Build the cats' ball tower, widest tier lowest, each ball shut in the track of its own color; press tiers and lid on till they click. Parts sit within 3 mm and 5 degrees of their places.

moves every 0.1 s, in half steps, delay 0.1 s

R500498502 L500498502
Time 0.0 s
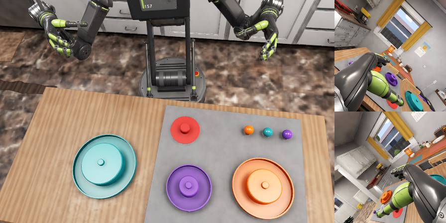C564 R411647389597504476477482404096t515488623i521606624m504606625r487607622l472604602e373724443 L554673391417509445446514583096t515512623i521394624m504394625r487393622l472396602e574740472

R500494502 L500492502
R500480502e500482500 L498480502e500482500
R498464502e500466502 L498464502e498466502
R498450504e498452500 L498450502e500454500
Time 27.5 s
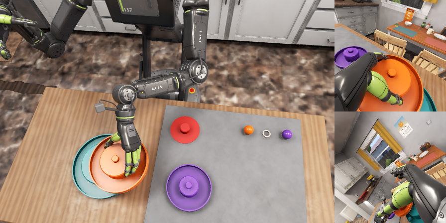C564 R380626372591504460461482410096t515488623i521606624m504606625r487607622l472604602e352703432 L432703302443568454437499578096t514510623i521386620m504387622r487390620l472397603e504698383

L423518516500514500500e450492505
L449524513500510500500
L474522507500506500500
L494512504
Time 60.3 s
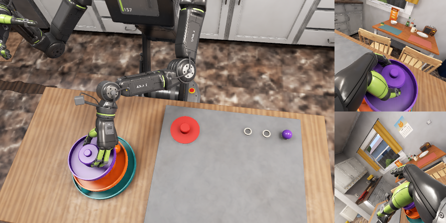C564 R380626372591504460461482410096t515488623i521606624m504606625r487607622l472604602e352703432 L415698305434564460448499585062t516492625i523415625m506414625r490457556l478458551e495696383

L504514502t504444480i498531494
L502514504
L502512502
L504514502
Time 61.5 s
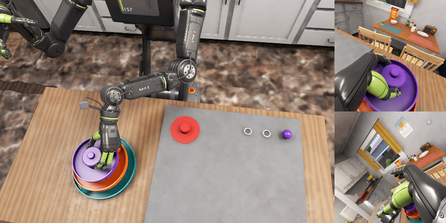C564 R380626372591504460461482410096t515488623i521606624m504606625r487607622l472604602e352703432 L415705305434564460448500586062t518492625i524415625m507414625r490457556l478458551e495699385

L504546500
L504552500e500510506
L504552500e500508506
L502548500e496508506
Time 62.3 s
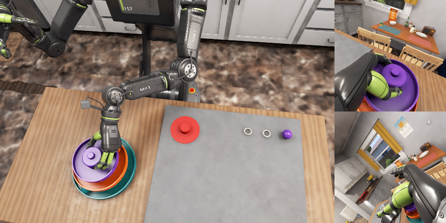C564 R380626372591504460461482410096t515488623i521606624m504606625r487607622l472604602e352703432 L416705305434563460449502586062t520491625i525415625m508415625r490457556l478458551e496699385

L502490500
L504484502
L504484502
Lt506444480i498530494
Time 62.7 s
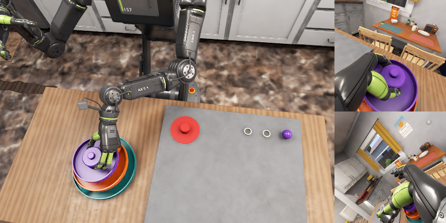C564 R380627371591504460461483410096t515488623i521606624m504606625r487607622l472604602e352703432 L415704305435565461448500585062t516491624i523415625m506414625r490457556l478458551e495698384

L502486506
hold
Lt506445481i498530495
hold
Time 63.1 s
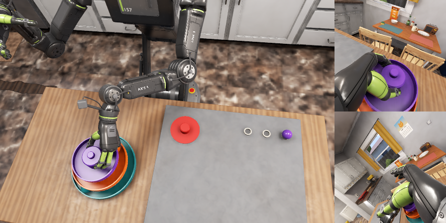C564 R380626372591504460461482410096t515488623i521606624m504606625r487607622l472604602e352703432 L416703305435565461448500585062t517491625i523415625m506414625r490457556l478458551e495698384

hold
hold
hold
hold
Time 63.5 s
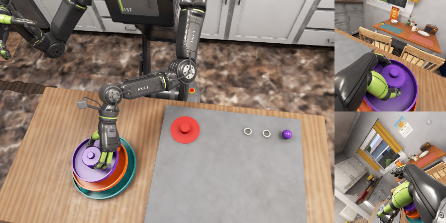C564 R380626372591504460461482410096t515488623i521606624m504606625r487607622l472604602e352703432 L415703305435565460448500585062t517491625i524415625m506414625r490457556l478458551e495698384

hold
Lt507445481
L504502502
L504512502
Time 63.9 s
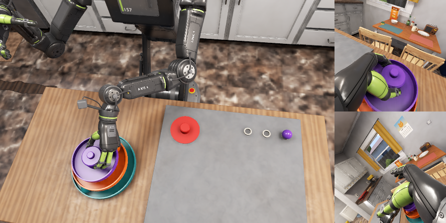C564 R380626372591504460461482410096t515488623i521606624m504606625r487607622l472604602e352703432 L415703305435565461448500585062t518491625i524415625m506414625r490457556l478458551e495698384

L504514502
hold
hold
hold
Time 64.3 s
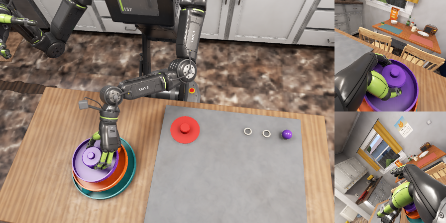C564 R380626372591504460461482410096t515488623i521606624m504606625r487607622l472604602e352703432 L415705305435565460448501585062t519492625i524415625m507415625r490457556l478458551e495699385

hold
Lt502470495i498515499m499514498
Lt500499500i500500501m500501500
Lt500502500i500498500m500498500
Lt500503500i500496500m500496500
Lt499511498i500490499m500490500r500501502l500501501
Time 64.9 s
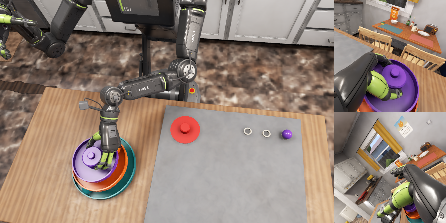C564 R380626372592504460461482410096t515488623i521606624m504606625r487607622l472604602e352703432 L416705305435565460448500585067t519495624i524413626m507413625r490457556l478458551e495699385

Lt497516498i500485500m500485500r500503503l501502505
Lt497510499i500492500m500491500r500502506l500501504
Lt497501501i499500500m500499500r500501504l501502504
Lt499496501l500501505
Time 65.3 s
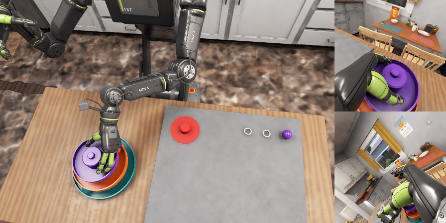C564 R380626372592504460461482410096t515488623i521606624m504606625r487607622l472604602e352703432 L416705305435565460448500585094t516509623i524400626m507400625r490460561l478460555e495699385

Lt499496501r500500502l500501505
L502498502l500500504
Lr500500502l501499503
Lt500499500r500500502
L504488502r500500502
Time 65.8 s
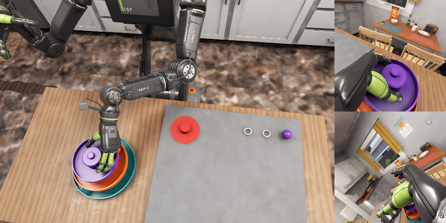C564 R380626372591504460461482410096t515488623i521606624m504606625r487607622l472604602e352703432 L415705305435565460448500585087t515504624i523402626m507402625r490460563l479461560e495699385

L504468502r500500502
L514450503500498500500l500500499
L534446508500494500500e517484487
L563458511500488500500e540496490
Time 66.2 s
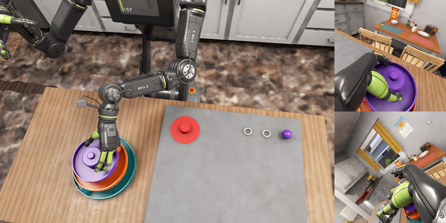C564 R380626372591504460461482410096t515488623i521606624m504606625r487607622l472604602e352703432 L417700305436565460447500585086t515504624i523402626m507402625r490460566l479461561e495697383

L589476513500484500500
L605494516500482498500
L609502516500480498500
L607506516500480498500e567520512
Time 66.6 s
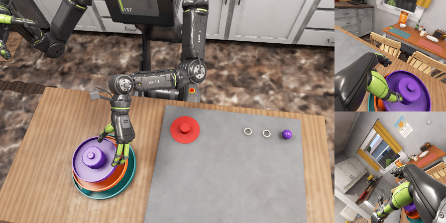C564 R380626372592504460461482410096t515488623i521606624m504606625r487607622l472604602e352703432 L434694307441566453438500579086t515504624i523402626m507402625r490460566l479461560e506699383

L607508514500480498500
L609510514500482498500
L609508516500482498500
L609508516500480498500e565510522
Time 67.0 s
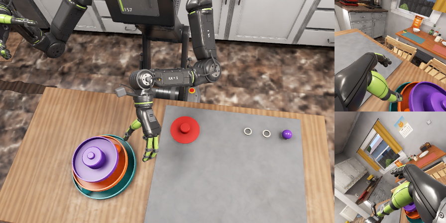C564 R380626372591504460461482410096t515488623i521606624m504606625r487607622l472604602e352703432 L457696310449566445428502569086t515504624i523402626m507402625r490460566l479461560e521704386

L607508514500480498500e565506524
L607508514500480498500e564506527
L607508516500480498500e562504529
L607508516500480498500e562502533
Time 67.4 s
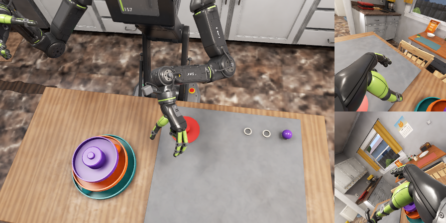C564 R380626372592504460461482410096t515488623i521606624m504606625r487607622l472604602e352703432 L480698312458567438418503558086t515504624i523402626m507402625r490460566l479461560e535706392

L607506516500480498500e562498535
L607506516500480498500
L605506518500480498500
L605506520500480498500
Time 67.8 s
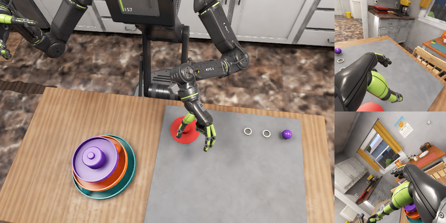C564 R380626372591504460461482410096t515488623i521606624m504606625r487607622l472604602e352703432 L504700315469567433411504545086t515504624i523402626m507402625r490460566l479461560e549706400

L605508520500480498500e558486543
L605508520500480498500e559480545
L605506522500480498500e555480545
L603506524500480498500e551480547
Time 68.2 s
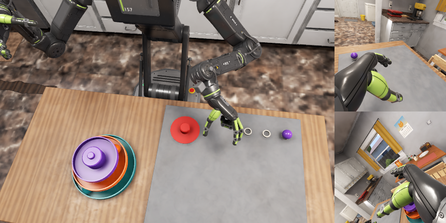C564 R381626372592504460461482410096t515488623i521606624m504606625r487607622l472604602e352703432 L527702319480567429405505532086t515504624i523402626m507402625r490460566l479461560e562703410

L604508526500480498500e549476547
L604506526500480498500
L604506528500480498500
L604506528500480498500
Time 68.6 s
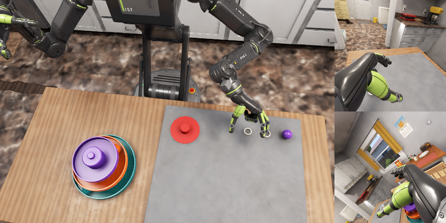C564 R381626372592504460461482410096t515488623i521606624m504606625r487607622l472604602e352703432 L549704323491568427402507518086t515504624i523402626m507402625r490460566l479461560e573698420

L602508530500480498500e535466548
L598510533500480496500e531468546
L594518531500482496500e520480541
L576526526500484498500e510498536
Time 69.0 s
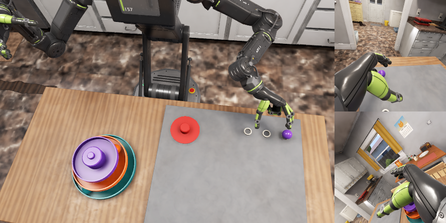C564 R381626372591504460461482410096t515488623i521606624m504606625r487607622l472604602e352703432 L572706329503567426400508504086t515504624i523402626m507402625r490460566l479461560e581691431

L549532517e501506524
L525528511500494500500e499508512
L508512506
hold
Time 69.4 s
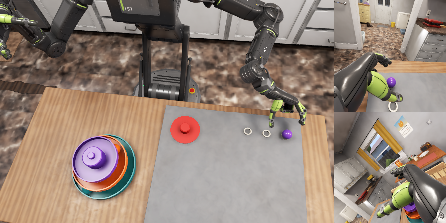C564 R381626372591504460461482410096t515488623i521606624m504606625r487607622l472604602e352703432 L584713333509567427400509496086t515504624i523402626m507402625r490460566l479461560e582691437

hold
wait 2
L496498502
hold
L496498502
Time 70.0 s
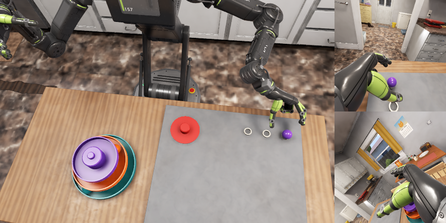C564 R381626372591504460461482410096t515488623i521606624m504606625r487607622l472604602e352703432 L584713333509567427400509496086t515504624i523402626m507402625r490460566l479461560e582691437

hold
hold
hold
L508508498500500498500t500487500i500511500m499512500
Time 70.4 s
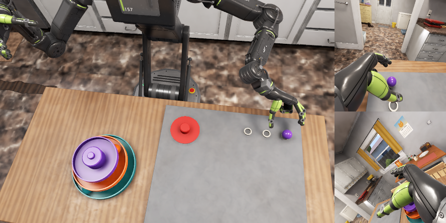C564 R381626372591504460461482410096t515488623i521606624m504606625r487607622l472604602e352703432 L584713333509567427400509496086t515504624i523402626m507402625r490460566l479461560e582692437

L516520491
L519526489t500488500i500510500m500512500
L519528489t500496500i500503500m500505500
L516530491t500496500i500504500m500504500
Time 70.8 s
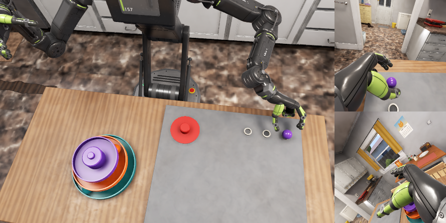C564 R381626372591504460461482410096t515488623i521606624m504606625r487607622l472604602e352703432 L587718330510568427401510496061t515490624i523414626m506416626r490460566l479461560e581693437

L508528496500500498500
L502524500i500504500e496506500
L500522502t500494500m500504500r500500499l500500499
L500520502t499500500i500500499m500501500r499500500
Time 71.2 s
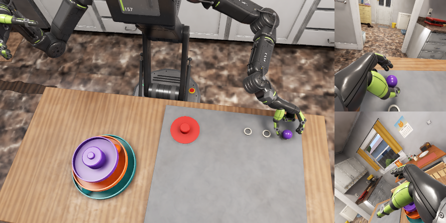C564 R381626372591504460461482410096t515488623i521606624m504606625r487607622l472604602e352703432 L589725329510568427401510496054t515487624i523418626m506418626r490460566l479461560e579696436

L498518502i500500499
L498508504t500503500
Lm500499500
Li500500501
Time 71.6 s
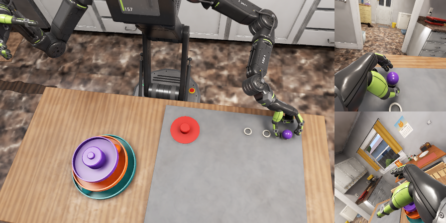C564 R381626372591504460461482410096t515488623i521606624m504606625r487607622l472604602e352703432 L589728329510568427401510496054t515487624i523418625m506419626r490460566l479461560e578697437

hold
Lt500494500i500506500m500506500
Lt500488500i500512500m500512500
Lt500488500i500512500m500512500
Lt500489500i500512500m500513500
Lt500490500i500508500m500506500
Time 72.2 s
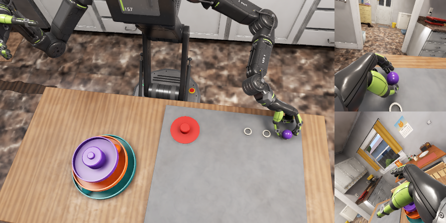C564 R381626372591504460461482410096t515488623i521606624m504606625r487607622l472604602e352703432 L589728329510568427401510496034t515478625i523429626m506429626r490460566l479461560e578697437

Lt500498499i500501499m500502499
Lt501490497i499503498m500504497r500500498l500500498
Lt502484495i499506498m500507496r500500497
Lt502482495i499508498m500508497l501500497
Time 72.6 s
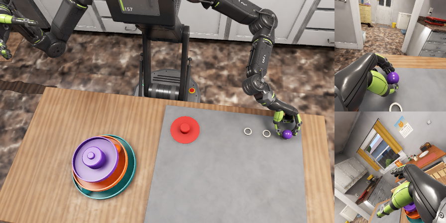C564 R381626372591504460461482410096t515488623i521606624m504606625r487607622l472604602e352703432 L589728329510568427401510496031t515477625i524432625m506432626r490460565l479461559e578697437

L498498502i499509498m500509497r500500497
Lt501483496r500500497l501499498
Ll500500498
Lr500499497l500500498
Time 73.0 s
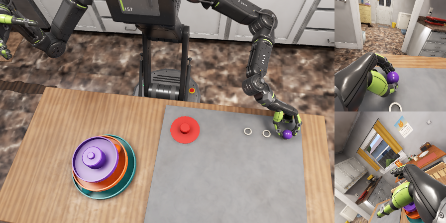C564 R381626372591504460461482410096t515488623i521606624m504606625r487607622l472604602e352703432 L589728329510568427401510496029t516476624i524432625m506432625r490460562l479460556e578697437

L498494502
L494476500500502500500r500499497l500499498
L484458499500504500500
L454452493500510500500e505486486
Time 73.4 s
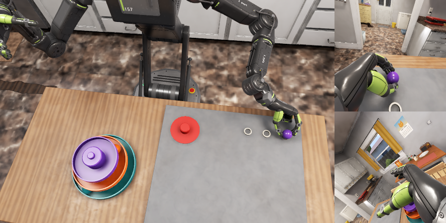C564 R381626372591504460461482410096t515488623i521606624m504606625r487607622l472604602e352703432 L588726329510567427401510496029t516476624i524432625m506432625r490459559l478460554e579697436

L421456486500516500500r500499498l500499498e499494476
L403462483502520500500e490504470
L397468482502520500500e482514467
L397474482502522500500e478518463
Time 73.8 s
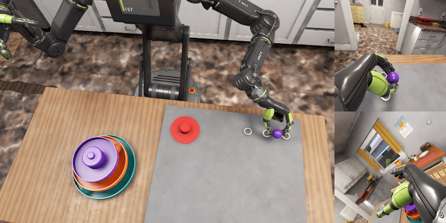C564 R381626372591504460461482410096t515488623i521606624m504606625r487607622l472604602e352703432 L574718326502568427401510506029t516476624i524432625m506432625r490458556l478458551e578696432

L395476484502522500500e474520461
L395476484502522500500e470522458
L395474484500522500500e466522456
L395476486500522500500e464522456
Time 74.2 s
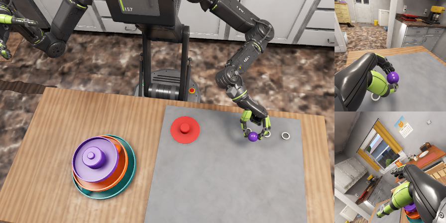C564 R381626372591504460461482410096t515488623i521606624m504606625r487607622l472604602e352703432 L551713323491569428403510522029t516476624i524432625m506432625r490458556l478458551e573700424

L395476488500522500500
L397476488502522502500
L395474488502522502500
L395476490502522500500e451510451
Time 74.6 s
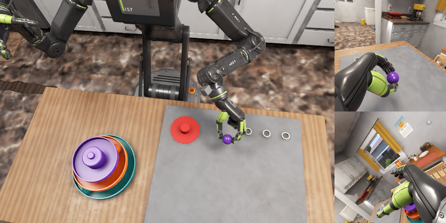C564 R381626372591504460461482410096t515488623i521606624m504606625r487607622l472604602e352703432 L528708320480570431408510537029t516476624i524432625m506432625r490458556l478458551e564705414

L395476492500522500500e451506453
L397476492500522500500e445504453
L395476492502522500500e441504453
L395476494502522500500e439500455
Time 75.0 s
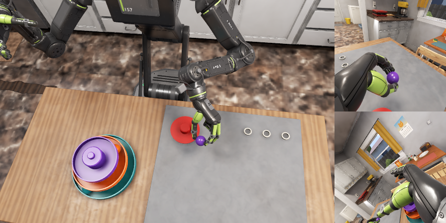C564 R381626372591504460461482410096t515488623i521606624m504606625r487607622l472604602e352703432 L505703317469570436415510551029t516476624i524432625m506432625r490458556l478458551e552707403

L395476494500522502500e440498459
L398474496500522502500e438494459
L396474496502522500500e436490461
L398476496502522500500e434488464
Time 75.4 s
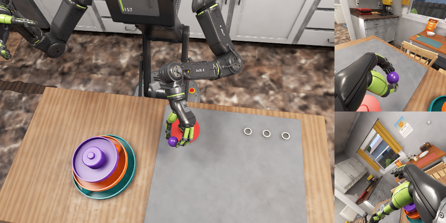C564 R380626372591504460461482410096t515488623i521606624m504606625r487607622l472604602e352703432 L482698316459571442424509564029t516476624i524432625m506432625r490458556l478458551e539706394

L398476496500522500500e434486468
L398476498500522500500e434484470
L398474498500520502500e432478472
L398476498500520502500e433478476
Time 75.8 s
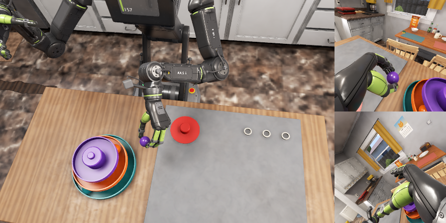C564 R380626372591504460461482410096t515488623i521606624m504606625r487607622l472604602e352703432 L459694315451572450435508576029t516476624i524432625m506432625r490458556l478458551e524703387

L398478498500522500500e433476480
L402486497502522500500e435476484
L410494497502518502500e439480489
L432508498500514502500
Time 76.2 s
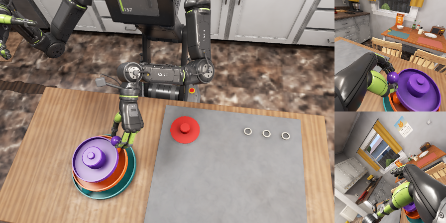C564 R380626372591504460461482410096t515488623i521606624m504606625r487607622l472604602e352703432 L436690314444572459448507585029t516476624i524432625m506432625r490458556l478458551e510698382

L458518500500510500500
L484514501
hold
hold
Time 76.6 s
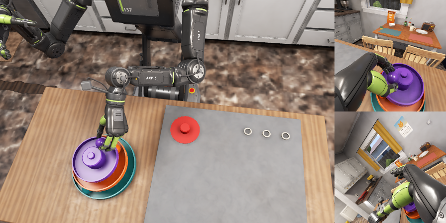C564 R380626372591504460461482410096t515488623i521606624m504606625r487607622l472604602e352703432 L425693314441572464455507589029t516476624i524432625m506432625r490458556l478458551e503697382

hold
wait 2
L504500502
L506500502
L506498502
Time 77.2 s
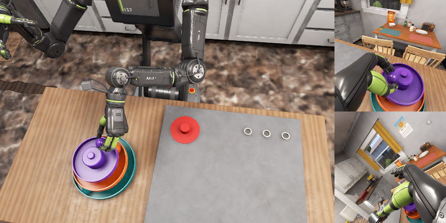C564 R380626372591504460461482410096t515488623i521606624m504606625r487607622l472604602e352703432 L425693314441572464455507589029t516476624i524432625m506432625r490458556l478458551e503697382

hold
hold
L506514502498500502500
L510530501
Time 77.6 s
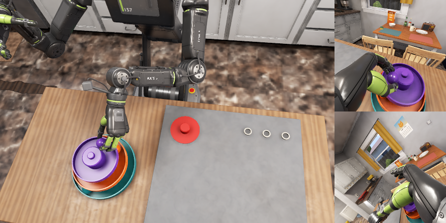C564 R380626372591504460461482410096t515488623i521606624m504606625r487607622l472604602e352703432 L426693314441572464455507589029t516476624i524432625m506432625r490458556l478458551e504697382

L510540501500500502500
L508538502
L504536500
L502532502
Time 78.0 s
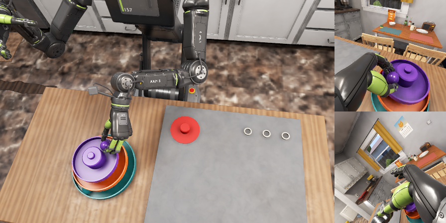C564 R380626372591504460461482410096t515488623i521606624m504606625r487607622l472604602e352703432 L427701314440571464454507589029t516476624i524432625m506432625r490458556l478458551e506702385

L502518502e504504502
hold
hold
hold
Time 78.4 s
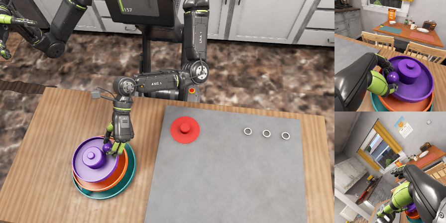C564 R380626372591504460461482410096t515488623i521606624m504606625r487607622l472604602e352703432 L427705314440571464454507589029t516476624i524432625m506432625r490458556l478458551e507704386

Lt500491498i499504499m500504499
Lt501500500i500501500m500501500
Lt500502500i500498500m500498500
Lt500504500i500496500m500496500
Lt500507500i500491500m500491500r500501502l500501501
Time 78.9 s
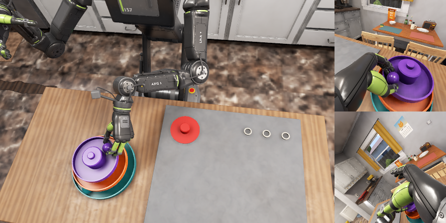C564 R380626372591504460461482410096t515488623i521606624m504606625r487607622l472604602e352703432 L427705314440571464454507589032t516478624i524431625m506431626r490458556l478458551e507704386

Lt499506500r500501506l501503503
Lt499503500m500496500r500501505l500501504
Li500499500l501501503
Lr500500502
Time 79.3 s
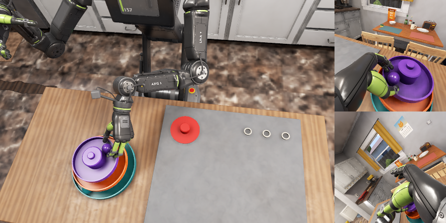C564 R380626372591504460461482410096t515488623i521606624m504606625r487607622l472604602e352703432 L427705314440571464454507589045t516483624i524423625m507423626r490459561l478461554e507704386

Lt499502500r500500502l500499503
Lr500500502l500500503
Lr500500502l500500503
Lt498502500r500500502
L502488504r500500502
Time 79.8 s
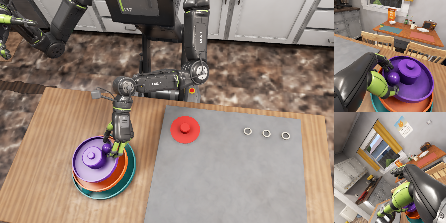C564 R380626372591504460461482410096t515488623i521606624m504606625r487607622l472604602e352703432 L427705314440571464454506589045t516483624i524423625m507423626r490459564l478460558e507704386

L502468504t498503500l501500501
L518454505500502500500t499502500
L547454509498506500500t501500500
L577474514498510500500t501499500
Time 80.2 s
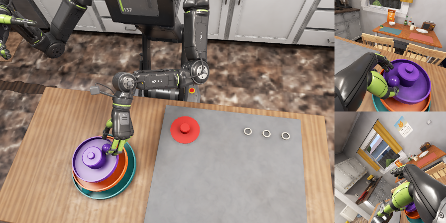C564 R380626372591504460461482410096t515488623i521606624m504606625r487607622l472604602e352703432 L429699315440571464455507589047t514485624i524423625m507423626r490459566l479461559e507702384

L599498517500512502500e597512517
L607514518500512502500e612514530
L609520522498512502500e612512540
L606522528498514500500
